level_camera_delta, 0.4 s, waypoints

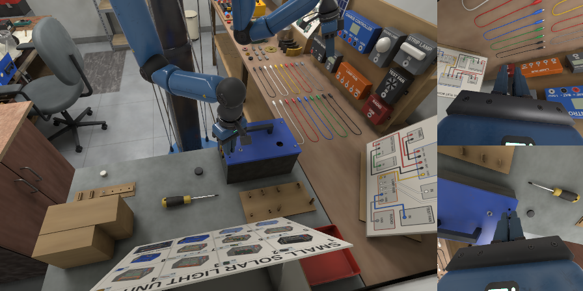R 27 545 444, 0 100 0, -80 0 -60, 8. L 435 410 825, 35 93 -13, 33 0 94, 16. Base. Camera 726, -1 76 64, 100 1 0

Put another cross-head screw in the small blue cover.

R502506498500500500492 L500500500 B500500500
